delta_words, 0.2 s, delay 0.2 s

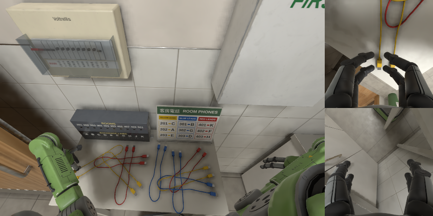R 535 672 191, 0 100 0, -72 0 69, 126, tips 18 -74 147, 18 74 147, -18 74 147, -18 -74 147. L -468 768 262, 0 100 0, 61 0 -79, 21, tips 18 19 146, 18 -18 147, -18 -18 147, -18 18 147. Base. Camera 1653, 0 75 66, 100 0 0

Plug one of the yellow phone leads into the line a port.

R right 0 L right 3 down 22 away 1 open 1t500500501i500500500m500500500r500500500 B500500500
